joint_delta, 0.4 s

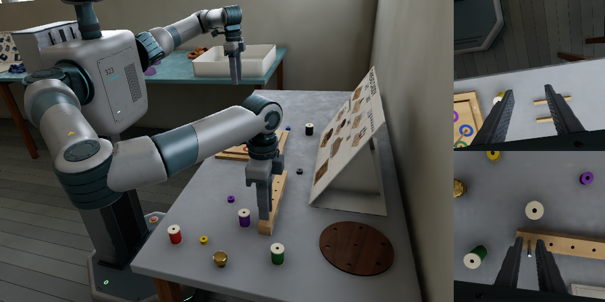R joints 83 41 -82 92 -96 93 -130, 657 -258 58, 0 0 -100, 0 100 0, 22. L joints 122 85 -108 135 -78 98 -130, 375 427 162, 0 0 -100, 0 100 0, 52. Torso joints 625. Base. Camera 810 -837 583, -33 80 -50, 94 33 -10

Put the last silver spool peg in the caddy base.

R500499500499500501505478 B500500500
